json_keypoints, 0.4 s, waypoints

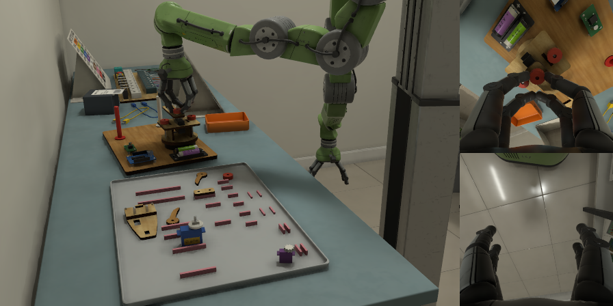R 71 -458 519, 0 0 -100, 99 13 0, 126, tips 18 -74 147, 18 74 147, -18 74 147, -18 -74 147. L 563 -41 949, -3 -9 -100, 95 -30 -1, 19, tips 18 18 147, 18 -17 146, -18 -7 143, -18 6 143. Base. Camera 313 1284 1314, 8 -93 -36, -100 -7 -3
{"right": {"points": [70.7, -458.6, 639.1, -1.7, -467.8, 519.1, 143.1, -448.6, 519.1], "thumb": [18.4, -73.9, 146.7], "index": [18.4, 73.7, 146.7], "middle": [-18.4, 73.7, 146.7], "ring": [-18.4, -73.7, 146.7]}, "left": {"points": [566.8, -30.3, 1068.4, 581.5, -46.7, 948.8, 544.2, -35.1, 949.0], "thumb": [18.4, 18.1, 146.7], "index": [18.4, -16.9, 146.3], "middle": [-18.4, -7.3, 143.1], "ring": [-18.4, 6.0, 143.1]}, "base": [0.0, 0.0, 0.000]}

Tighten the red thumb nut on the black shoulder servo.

{"right": {"points": [71.0, -458.4, 639.3, -1.7, -468.2, 519.5, 143.1, -448.5, 519.1], "thumb": [18.4, -73.8, 146.7], "index": [18.4, 73.6, 146.7], "middle": [-18.4, 73.6, 146.7], "ring": [-18.4, -73.6, 146.7]}, "left": {"points": [565.5, -26.1, 1068.7, 558.0, -41.1, 949.2, 549.1, -18.4, 949.4], "thumb": [18.4, 4.2, 141.7], "index": [18.4, 0.3, 139.3], "middle": [-18.4, -0.2, 139.6], "ring": [-18.4, -1.2, 139.7]}, "base": [0.3, 0.1, 0.000]}
